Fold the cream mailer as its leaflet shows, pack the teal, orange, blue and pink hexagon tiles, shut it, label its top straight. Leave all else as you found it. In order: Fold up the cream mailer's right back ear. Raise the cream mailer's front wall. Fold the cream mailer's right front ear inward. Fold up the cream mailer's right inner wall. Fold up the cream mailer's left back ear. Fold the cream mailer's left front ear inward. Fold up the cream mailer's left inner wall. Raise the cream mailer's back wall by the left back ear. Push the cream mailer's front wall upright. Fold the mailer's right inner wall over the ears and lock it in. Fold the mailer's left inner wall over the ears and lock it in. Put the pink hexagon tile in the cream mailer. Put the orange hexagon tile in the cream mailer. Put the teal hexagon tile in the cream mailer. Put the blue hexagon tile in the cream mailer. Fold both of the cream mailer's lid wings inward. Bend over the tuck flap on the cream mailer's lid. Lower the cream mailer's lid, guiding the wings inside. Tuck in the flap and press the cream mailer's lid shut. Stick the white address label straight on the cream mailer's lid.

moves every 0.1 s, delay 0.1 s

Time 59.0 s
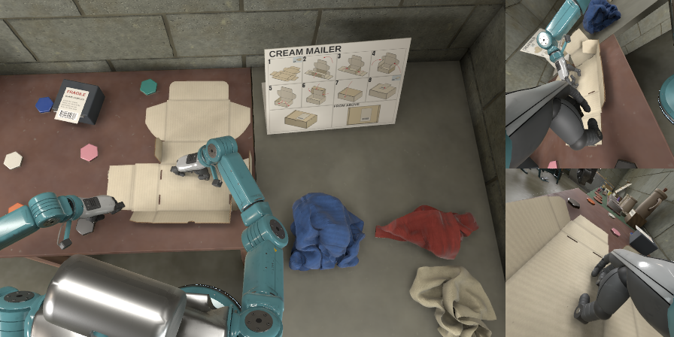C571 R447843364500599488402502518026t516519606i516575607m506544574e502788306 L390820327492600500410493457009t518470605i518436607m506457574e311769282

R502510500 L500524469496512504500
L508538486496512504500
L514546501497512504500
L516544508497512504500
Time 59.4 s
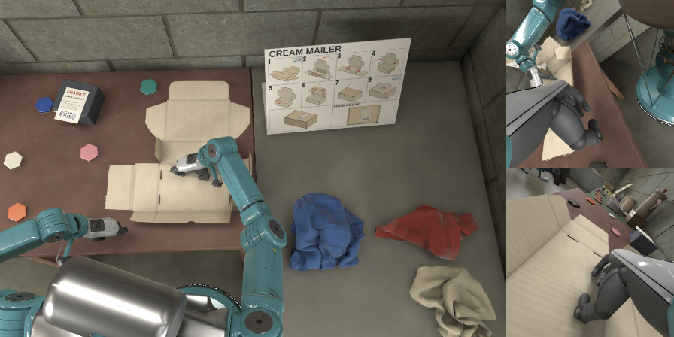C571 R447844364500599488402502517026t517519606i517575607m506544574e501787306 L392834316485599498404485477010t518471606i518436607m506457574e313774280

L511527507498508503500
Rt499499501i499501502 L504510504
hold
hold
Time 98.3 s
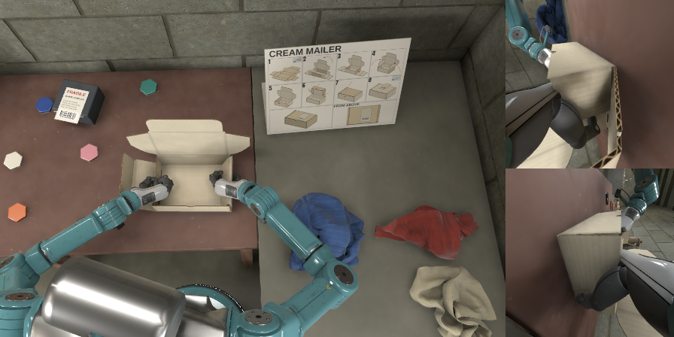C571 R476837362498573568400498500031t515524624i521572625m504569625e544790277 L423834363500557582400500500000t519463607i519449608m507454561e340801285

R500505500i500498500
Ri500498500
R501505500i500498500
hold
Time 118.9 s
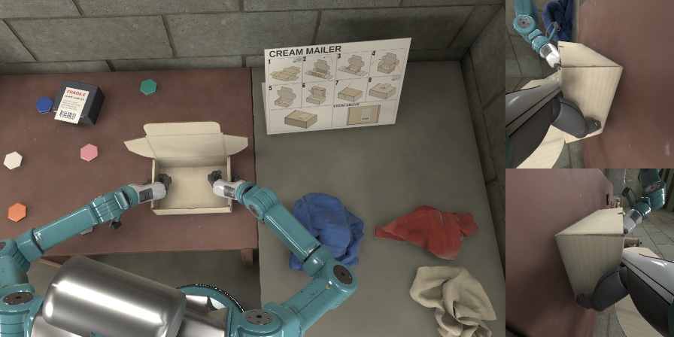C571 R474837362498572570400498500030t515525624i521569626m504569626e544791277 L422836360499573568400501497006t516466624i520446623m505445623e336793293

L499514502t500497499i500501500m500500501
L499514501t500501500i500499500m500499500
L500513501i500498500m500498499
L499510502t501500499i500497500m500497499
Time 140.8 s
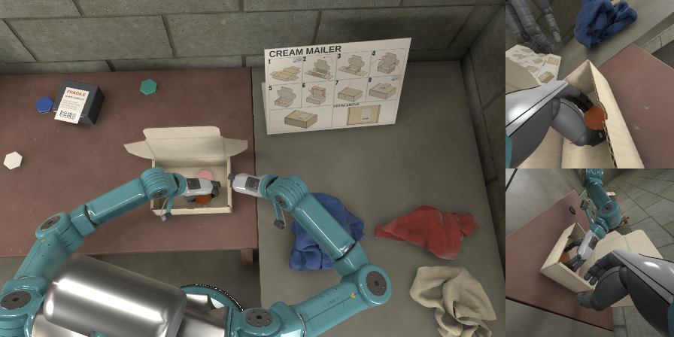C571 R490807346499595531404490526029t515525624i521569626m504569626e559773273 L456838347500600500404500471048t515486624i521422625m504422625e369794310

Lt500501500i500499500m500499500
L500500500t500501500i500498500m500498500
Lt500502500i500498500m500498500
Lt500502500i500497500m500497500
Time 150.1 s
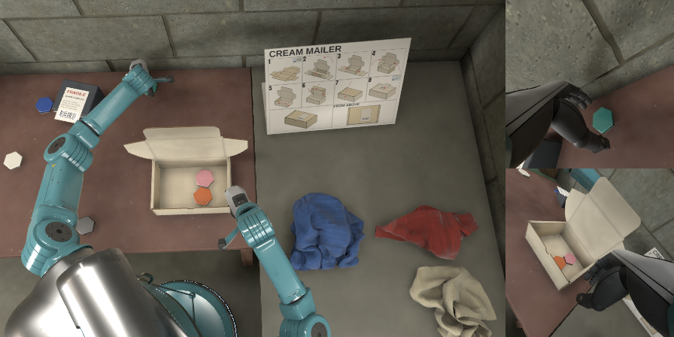C571 R484801328500600500466500594029t515525624i521569626m504569626e524782248 L410830441500600500539500408074t515498624i521409625m504408625e375777358

L501520503
L500514500
L500509499
L500504500
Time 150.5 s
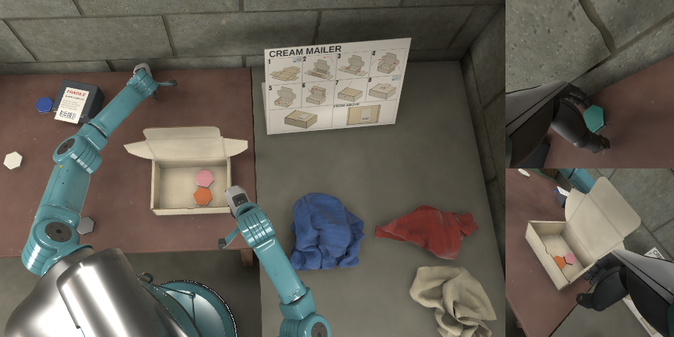C571 R484801328500600500466500594029t515525624i521569626m504569626e524782248 L410839442500600500539500408074t515498624i521409625m504408625e380779358

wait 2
Lt500497500i500503500m501503500
Lt500491500i500508500m501508500
Lt500488500i500512500m500512500
Lt500489500i500512500m500512500
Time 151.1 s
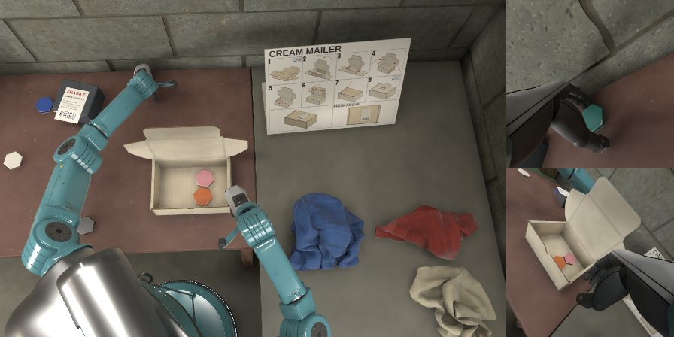C571 R484801329500600500466500594029t515525624i521569626m504569626e524782248 L410839442500600500539500408063t515492624i521414625m504414625e381779358

Lt500501500i500502500m500503500
Lt500496500i500502500m500501500
Lt501489499i500505499m500501499
Lt501483498i499510499m500505499
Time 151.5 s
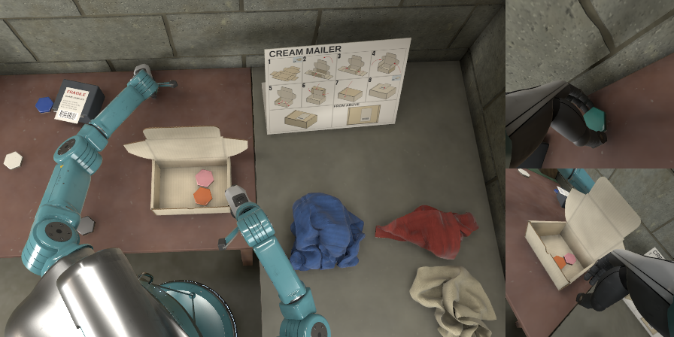C571 R484801328500600500466500594029t515525624i521569626m504569626e524782248 L410839442500600500539500408051t515487625i521421626m504420625e381779358

L500499500
L500495500t501485498i500512499m500507499
L500489500i500512498
L500478500t501484498i500511498
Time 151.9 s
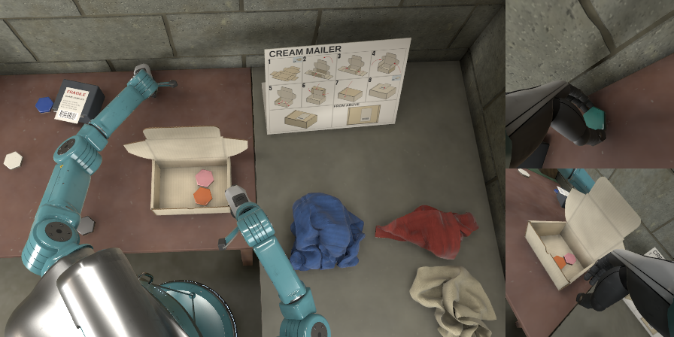C571 R484801329500600500466500594029t515525624i521569626m504569626e524782248 L410837442500600500539500408048t515485624i521422626m504421625e380779358

L500470500
L500478500
hold
hold
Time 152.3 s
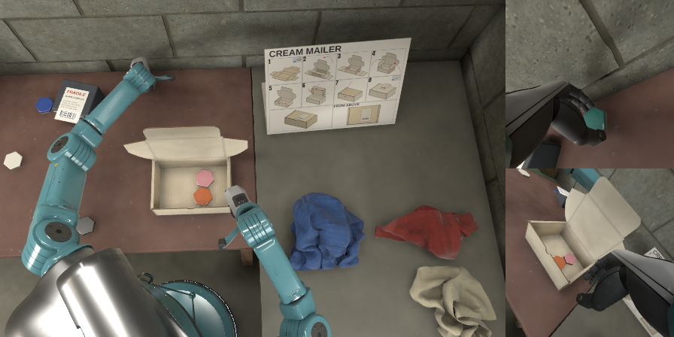C571 R484801328500600500466500594029t515525624i521569626m504569626e524782248 L410828442500600500539500408048t515485625i521423625m504422625e377777359

hold
L498484494500508500500e480493500
L495469488500516500500
L491466484500519500500
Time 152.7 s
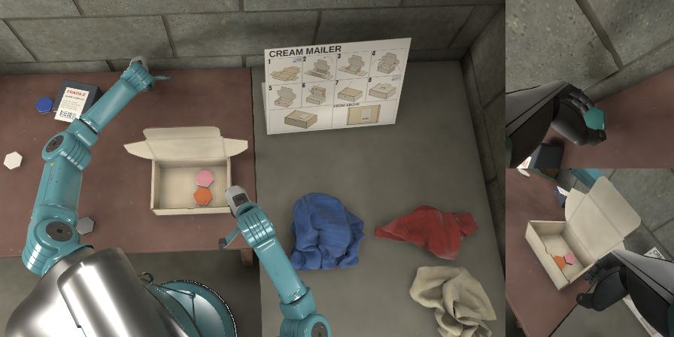C571 R484801329500600500466500594029t515525624i521569626m504569626e524782248 L409822440500600500528500404048t515485625i521423625m504422625e370774359

L490471481500519500500
L488481475500519500500
L485490468499519500500
L483496464499519500500
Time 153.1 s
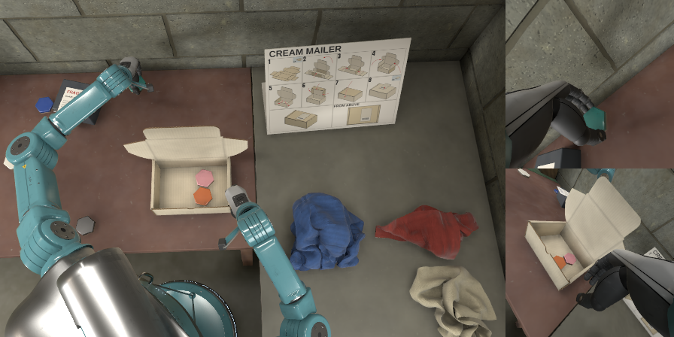C571 R484801329500600500466500594029t515525624i521569626m504569626e524782248 L405814432500600501504501400048t515485625i521423625m504422625e356769356

L483498464500520500500
L486499465500520500500
L488499465499519500500e493406497
L487500463498518500500
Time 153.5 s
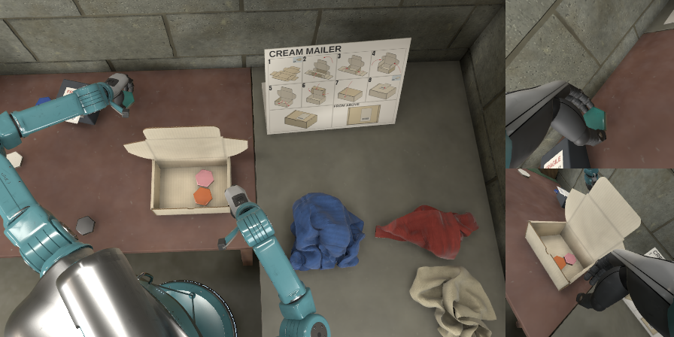C571 R484801328500600500466500594029t515525624i521569626m504569626e524782248 L398813415499600501472501404048t515485625i521423625m504422625e338734351

L482499463498518499500
L481499462499519499500
L481499462499519500500
L483499463499519500500
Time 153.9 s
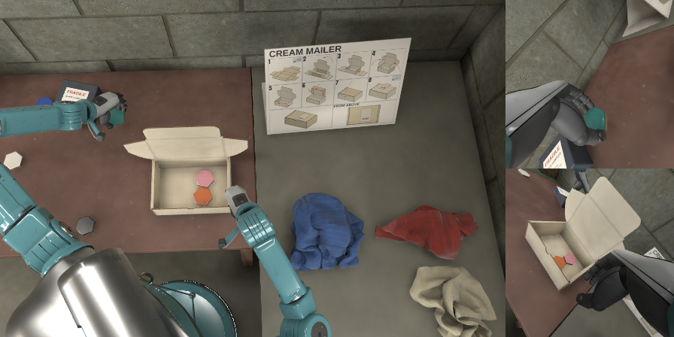C571 R484801328500600500466500594029t515525624i521569626m504569626e524782248 L390813399500600501447501415048t515485625i521423625m504422625e337715344

L483500463499519500500
L486500461499519500500
L489500460499519500500
L497501456500519500500
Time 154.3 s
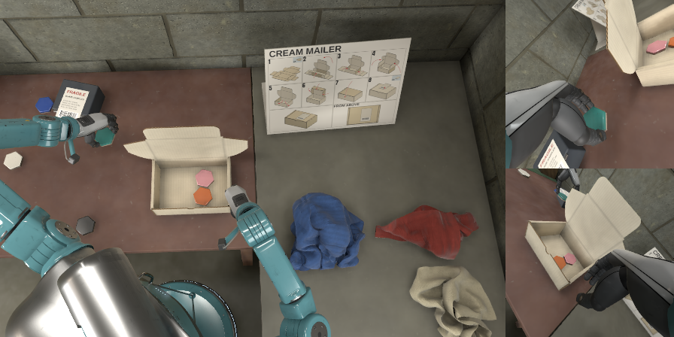C571 R484801328500600500466500594029t515525624i521569626m504569626e524782248 L385812385500600500428500431048t515485625i521423625m504422625e334711337

L505501452500519501500
L512501451500519501500
L516501454499518500500t500483497
L528501466499516500500
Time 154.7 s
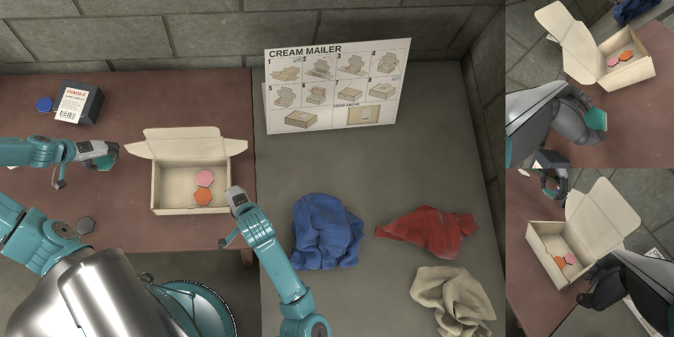C571 R484801328500600500466500594029t515525624i521569626m504569626e524782248 L388813362500600501410500456048t515485625i521423625m504422625e329708329

L542502480499513500500
L551502491499510500500
L554501496500508500500
L552500501
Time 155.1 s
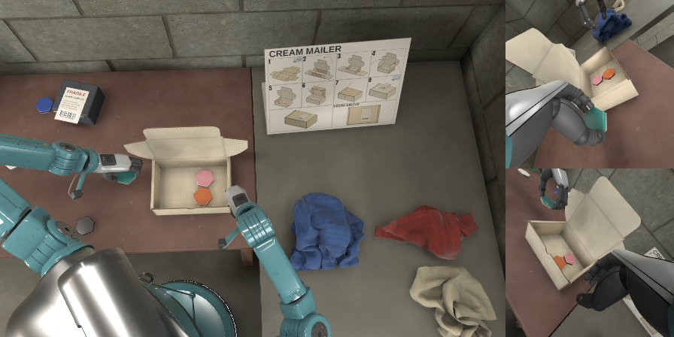C571 R484801329500600500466500594029t515525624i521569626m504569626e524782248 L408814356499600500404499472048t514485624i521423625m504422625e337713342

L548499506
L544500509e520523527
L540500509500499499500
L536501509
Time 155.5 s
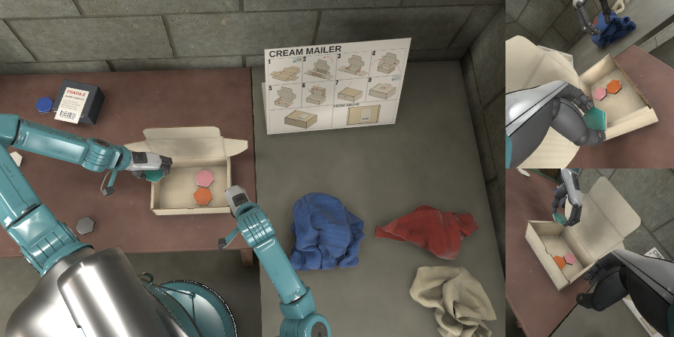C571 R484801329500600500466500594029t515525624i521569626m504569626e524782248 L425814358499600500404499472048t514485624i521423625m504422625e344719352

L530509508e525515519
L522524505e528516519
L514538503e524526517
Re500502501 L506548502e520533513
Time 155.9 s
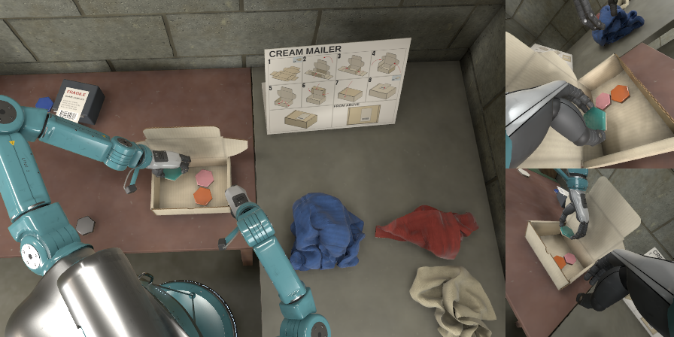C571 R484801328500600500466500594029t515525624i521569626m504569626e524782248 L437823361499600500404499472048t514485624i521423625m504422625e357730362

L502546501e517529510
L500530500e517514507
L500515499e513502505
L500506499e506501502
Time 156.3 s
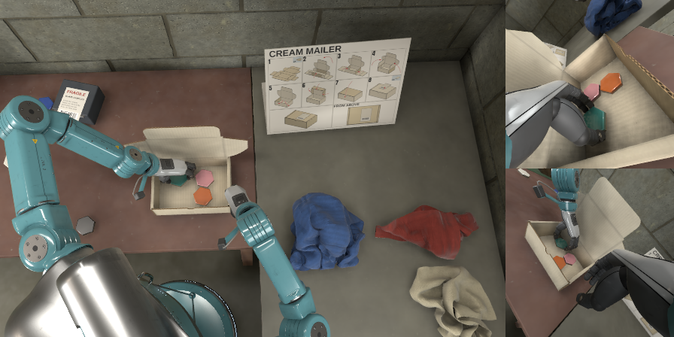C571 R484801328500600500466500594029t515525624i521569626m504569626e524782248 L437837361500600500404500472048t514485624i521423625m504422625e365737365

L500503500e503500501
hold
hold
hold
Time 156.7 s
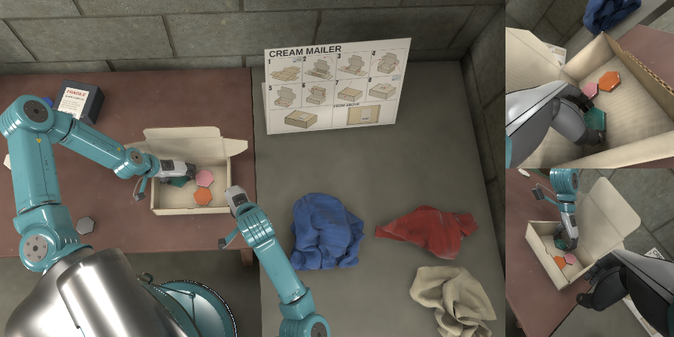C571 R484801328500600500466500594029t515525624i521569626m504569626e524782248 L437838361500600500404500472048t514485624i521423625m504422625e365737366

Lt501490499i500506500m500503500
Lt500498500i500501500m500501500
Lt500501500i500499500m500499500
Lt500501500i500499500m500499500
Lt500502500i500498500m500498500
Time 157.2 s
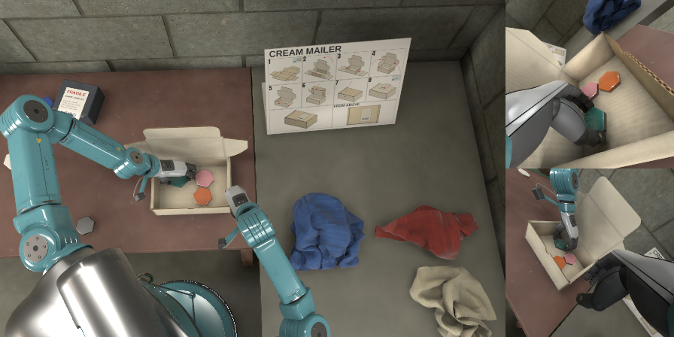C571 R484801328500600500466500594029t515525624i521569626m504569626e524782248 L437838361500600500404500472052t514487624i521421626m504420625e365737366

Lt500502500i500498500m500497500
Lt500505500i500495500m500495500
Lt500503500m500497500
Lt501502500
hold
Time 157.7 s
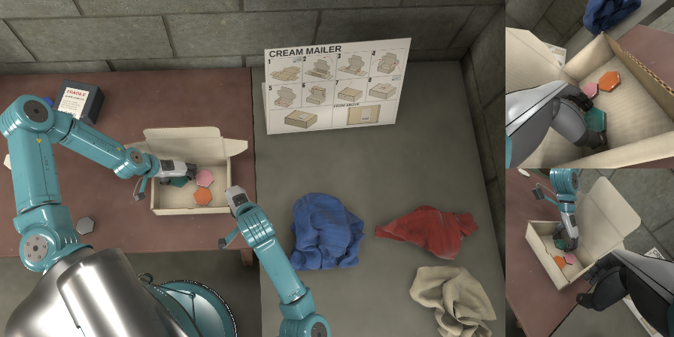C571 R484801328500600500466500594029t515525624i521569626m504569626e524782248 L437838361500600500404500472060t514491625i522416626m504416625e365737366

L500496500t501502500i500497500m500497500
L500488500
L500475498t500504500i500496500m500496500
L500461493t500506500i500495500m500495500
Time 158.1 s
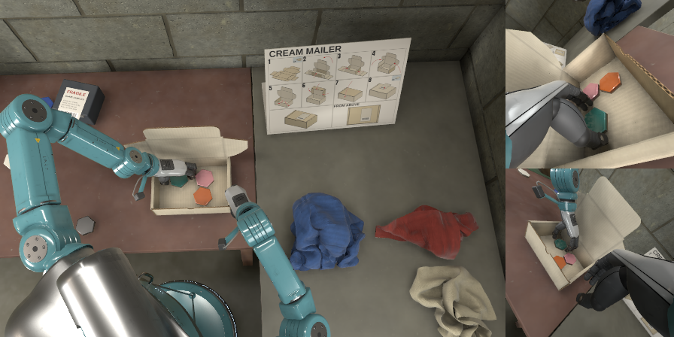C571 R484801329500600500466500594029t515525624i521569626m504569626e524782248 L437834361500600500404500472064t515492625i522413626m504413625e364732365

L498454489
L491457489t500503500
L479467492e481464481
L464482496
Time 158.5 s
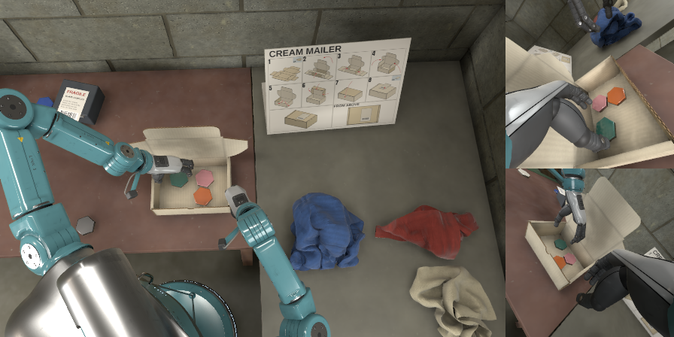C571 R484801328500600500466500594029t515525624i521569626m504569626e524782248 L434816357500600500404500472074t515498625i522409626m504409625e358717359

L454494498500501501500
L449499498
L448500500
L446500502500497500500
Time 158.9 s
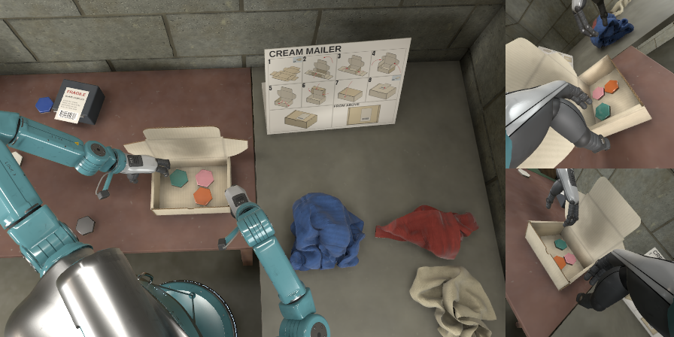C571 R484801329500600500466500594029t515525624i521569626m504569626e524782248 L415813356500600500404500473074t515498625i522409626m504409625e342711346

L444499506500493501500
L445499508500490501500
L447500512500489501500
L450500518500486501500
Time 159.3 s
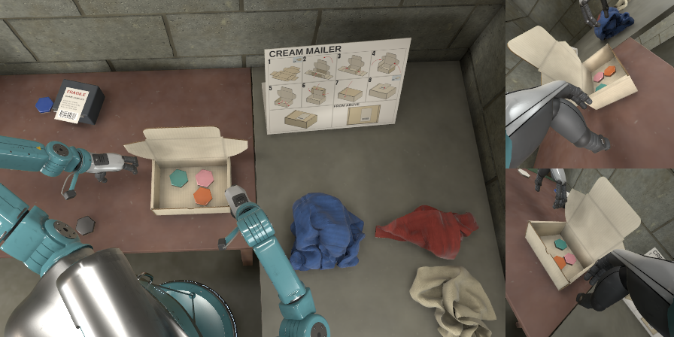C571 R484801328500600500466500594029t515525624i521569626m504569626e524782248 L392813358501600500407501462074t515498625i522409626m504409625e329708329

L454500525500482501500
L457500529500481501500
L458500530500481501500
L458500530500481500500
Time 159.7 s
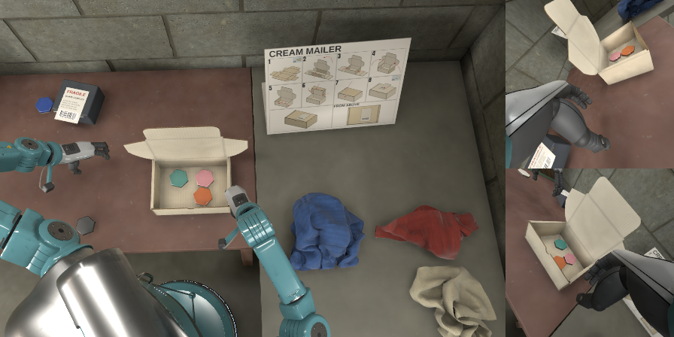C571 R484801328500600500466500594029t515525624i521569626m504569626e524782248 L373813369500600500420500440074t515498625i522409626m504409625e325708322

L458500530500481500500
L458499531500481501500
L458500531500481501500
L459500530500482500500
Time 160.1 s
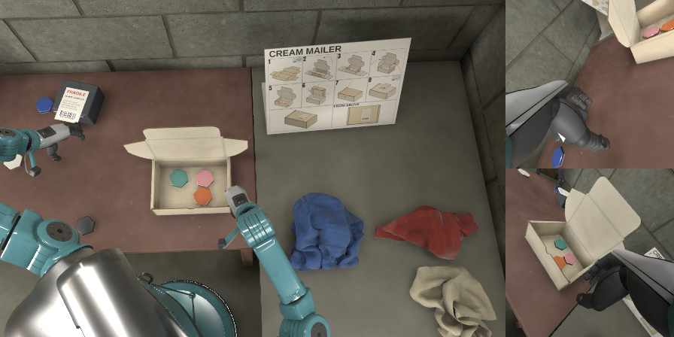C571 R484801328500600500466500594029t515525624i521569626m504569626e524782248 L355813382500600500440500420074t515498625i522409626m504409625e325710322

L459500530500482500500
L461500532500481501500
L464501535501481501500e505508516
L470502540501481501500e508511522
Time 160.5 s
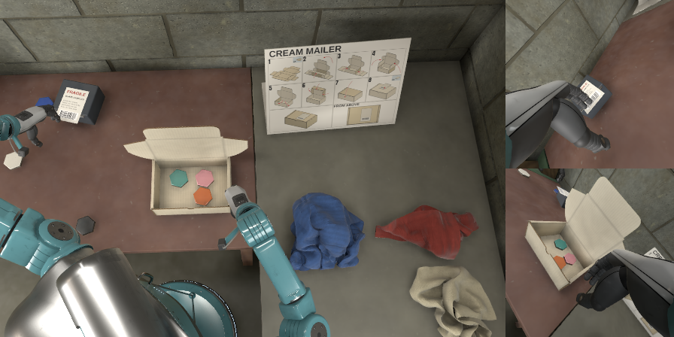C571 R484801328500600500466500594029t515525624i521569626m504569626e524782248 L340813394501600499461499408074t515498625i522409626m504409625e326711326

L476503544500481500500
L481506545500481500500
L483511542501482501500
L486520534501484501500
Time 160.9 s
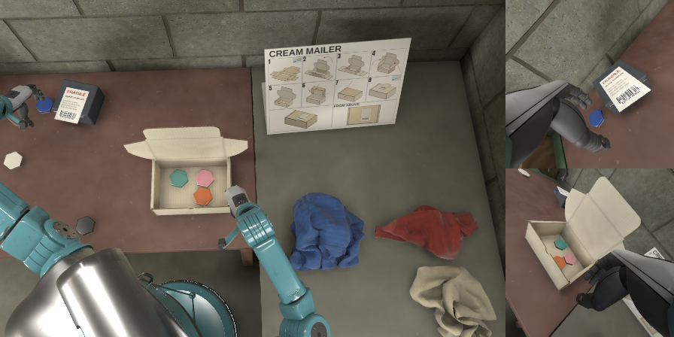C571 R484801329500600500466500594029t515525624i521569626m504569626e524782248 L328815414501600499491499400074t515498625i522409626m504409625e334718342

L489527527501485501500
L493527518500488500500
L497521508500494500500
L499513502
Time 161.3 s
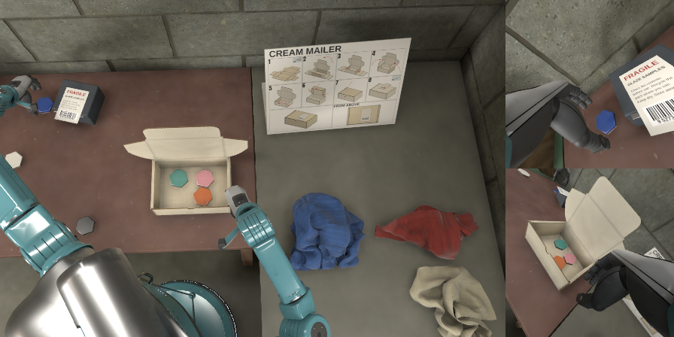C571 R484801329500600500466500594029t515525624i521569626m504569626e524782248 L323825424501600499511499401074t515498625i522409626m504409625e339729350

hold
hold
hold
hold
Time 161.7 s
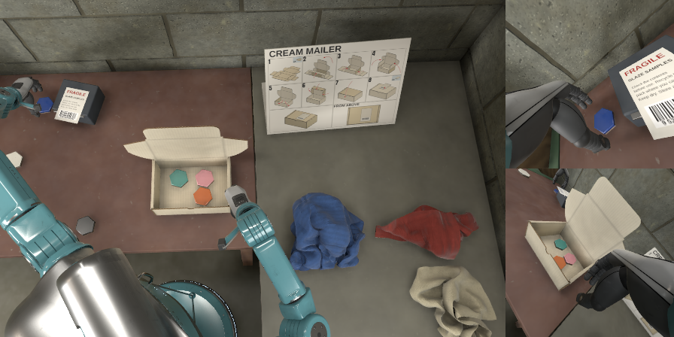C571 R484801329500600500466500594029t515525624i521569626m504569626e524782248 L323827424500600500511500401074t515498625i522409626m504409625e339730350

L501508504500498500500
L502516508500497500500
L501521508500497500500t500498500i500502500m500502500
L500521506t500497500m500501500
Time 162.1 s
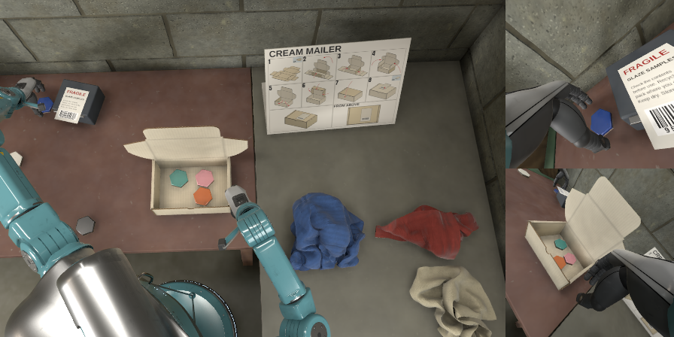C571 R484801329500600500466500594029t515525624i521569626m504569626e524782248 L324831427500600500514500401074t515498625i522409626m504409625e340734352

L499519503500499500500t500492500i499505500m500503500
L499513502t500496500m500504500
L499508502t500497500m500502500e498512498
Lt500491500i500506500m500505500
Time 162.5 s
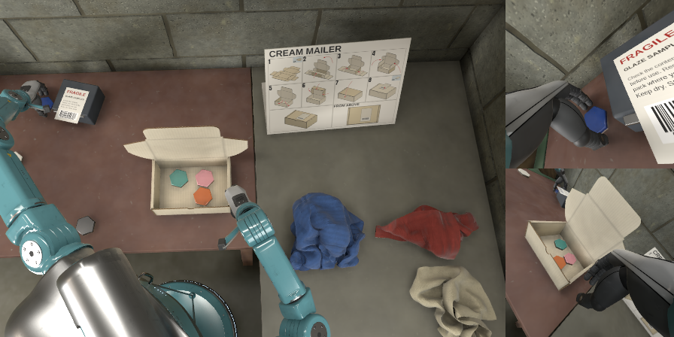C571 R484801329500600500466500594029t515525624i521569626m504569626e524782248 L323838428500600499515499401064t515492625i521414626m504413625e341742353

Lt500501500i501500500m500501500
Li500498500
Lt500499500i500503500m500503500
Lt500491500i500510500m500509500
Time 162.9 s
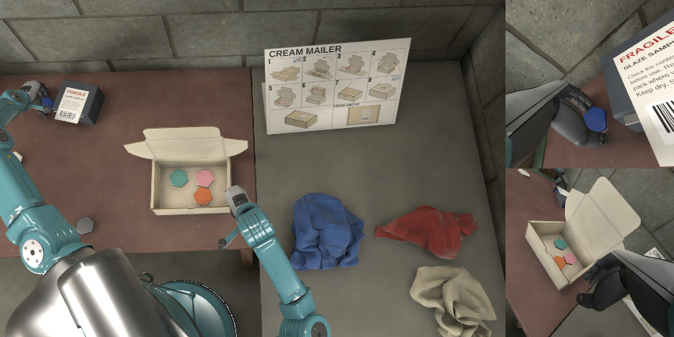C571 R484801328500600500466500594029t515525624i521569626m504569626e524782248 L323839428500600500515500401061t515491625i521415626m504415625e341743353

Lt500499500i500501500m500501500
Lt500493499i500503499m500503499
Lt501487498i500507499m500504499
Lt501484498i500510499m500507499
L500499500i500510499
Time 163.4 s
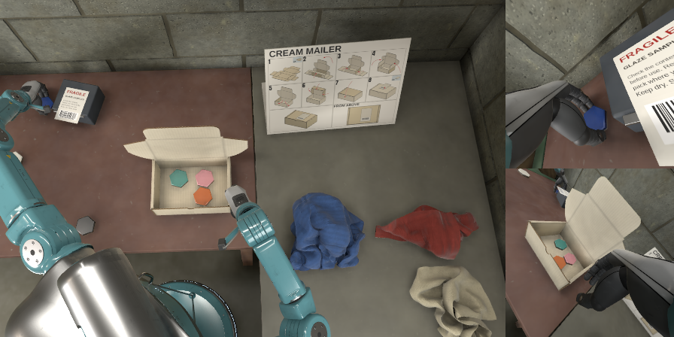C571 R484801329500600500466500594029t515525624i521569626m504569626e524782248 L323839428500600500515500401049t515484624i521421625m504420625e341743353

L501495500t501485498i500511499m500507499
L501489501
L501481501
L500475500
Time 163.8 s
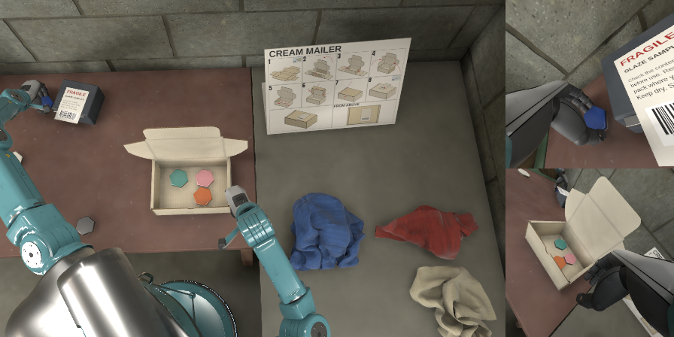C571 R484801329500600500466500594029t515525624i521569626m504569626e524782248 L324836428500600500515500401048t516484624i522422625m504421625e341739353

L499476500
L498487499
hold
hold
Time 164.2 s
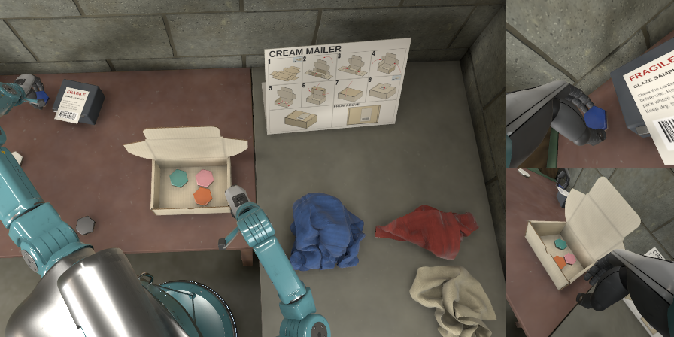C571 R484801328500600500466500594029t515525624i521569626m504569626e524782248 L323828428500600500515500401048t516484624i522422625m504421625e341733353

hold
L503488496500504500500
L504476491500508500500
L504471489500510500500
